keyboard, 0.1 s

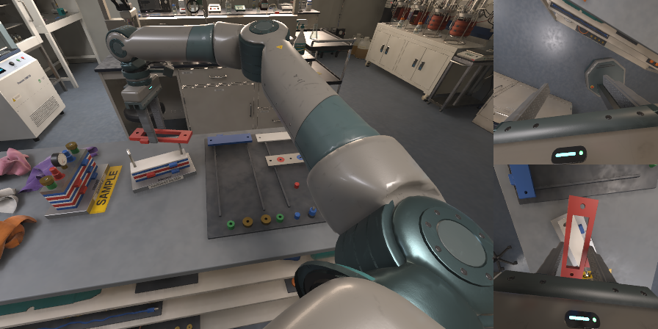R -287 399 583, 1 100 -1, -9 -1 -100, 55. L -501 197 -102, 1 100 0, 73 0 69, 128. Base. Head -43 42. Camera 577, 0 68 74, 100 0 0

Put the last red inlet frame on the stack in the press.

R> a5 f2 s2 q6 x12
